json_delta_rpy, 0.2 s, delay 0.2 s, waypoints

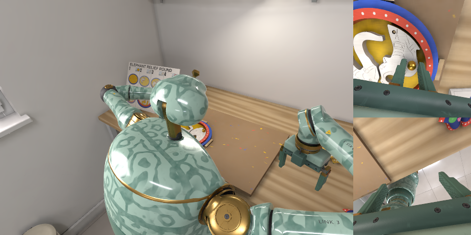R 416 -228 996, 0 0 -100, 0 -100 0, 110. L 354 405 851, 0 -1 -100, -9 100 -1, 25. Base. Camera -104 -430 1597, 40 71 -58, 81 -57 -13

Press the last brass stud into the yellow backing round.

{"right": {"position": {"x": 0.1, "y": -0.5, "z": -0.1}}, "left": {"position": {"x": 0.5, "y": -0.1, "z": 11.9}, "rotation": {"roll": 0.4, "pitch": -0.2, "yaw": -0.2}}, "base": {"forward": -0.2, "left": 0.2, "turn_left": 0.0}}
